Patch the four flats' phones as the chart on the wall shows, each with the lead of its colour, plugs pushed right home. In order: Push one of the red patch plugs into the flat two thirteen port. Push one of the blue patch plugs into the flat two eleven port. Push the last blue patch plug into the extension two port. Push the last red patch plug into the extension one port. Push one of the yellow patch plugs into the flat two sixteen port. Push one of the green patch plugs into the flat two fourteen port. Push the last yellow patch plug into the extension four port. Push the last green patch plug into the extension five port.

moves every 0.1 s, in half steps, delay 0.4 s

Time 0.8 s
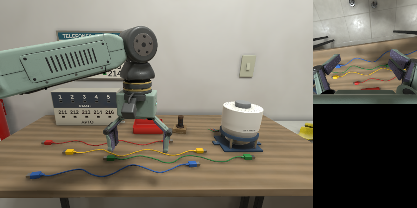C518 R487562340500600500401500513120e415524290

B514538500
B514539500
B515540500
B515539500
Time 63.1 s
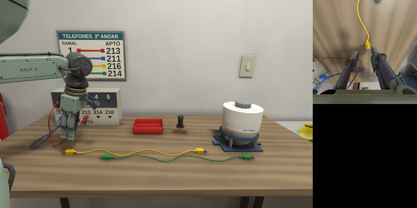C518 R422574385476597501496500400034e372519322

R500504500
hold
hold
hold
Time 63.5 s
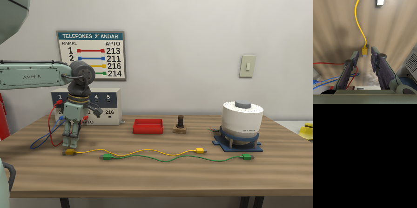C518 R424580383476597500501500400034e371521323

R498516501500500500494e500500500
R497534500
R497538500500502500500
R498530501
R500520500
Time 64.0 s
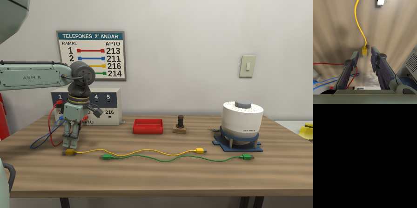C518 R424580383476597500501500400034e371521323

R500514500
hold
hold
R500502500500500500472
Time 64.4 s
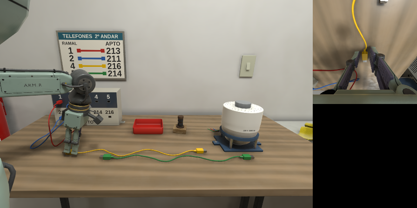C518 R423587383476597500500500400028e370524324

hold
hold
hold
hold
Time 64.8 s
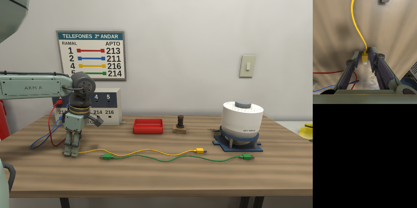C518 R423589383476597500500500400028e370525324

hold
hold
hold
hold
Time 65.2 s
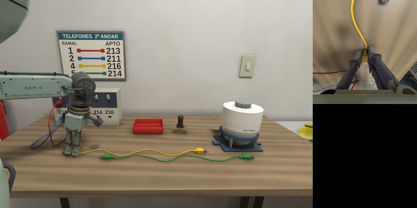C518 R423589383476597500500500400016e370525324

hold
R500474503500504500500
R503450508500512500500
R506446515500522500500e509480498
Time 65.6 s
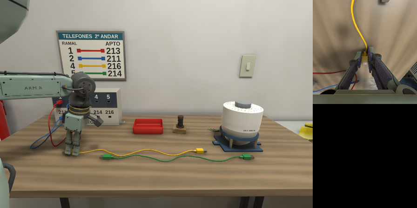C518 R423589383476597500500500400016e370525324

R512458523500532500500e511486504
R514470529500538500500
R515480534500538500500
R516488535500538500500
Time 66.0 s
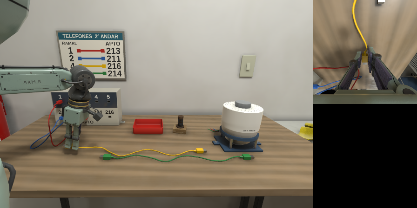C518 R424582384476597502494500400016e370523323

R515492534500538500500
R514494532502538499500
R517496532502538499500e505506514
R517498532501538502500
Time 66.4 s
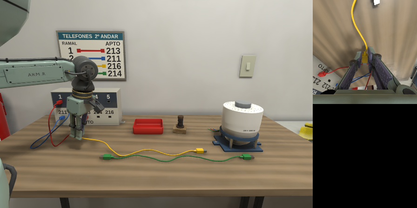C518 R427576391477597508467500406016e373522326

R514498532501538502500
R514498532502538499500
R513496530502536499500
R513496530500538500500
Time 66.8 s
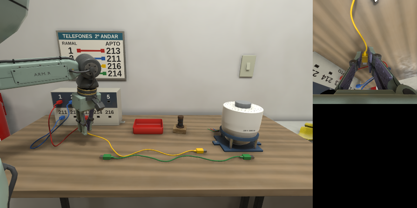C518 R430574398481597514441500419016e374524330

R514498532500538500500e508510514
R515498534500538500500e511506514
R515496534502538499500
R514498535502536499500
